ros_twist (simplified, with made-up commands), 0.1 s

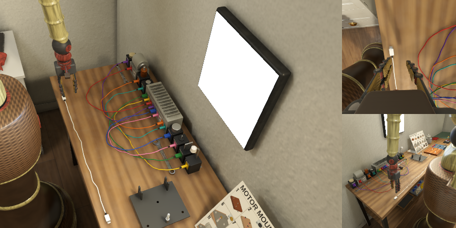R 375 209 80, 1 0 -100, 100 -4 1, 46. Base. Camera 199 -1050 1290, 37 57 -73, 90 -42 12

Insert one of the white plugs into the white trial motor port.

twist: {linear: {x: -0.074, y: 0.043, z: -0.040}, angular: {x: -0.01, y: 0.01, z: 0.10}}
gripper: {position: 0.046}
cmd_vel: {linear: {x: 0.000, y: 0.000}, angular: {z: 0.00}}
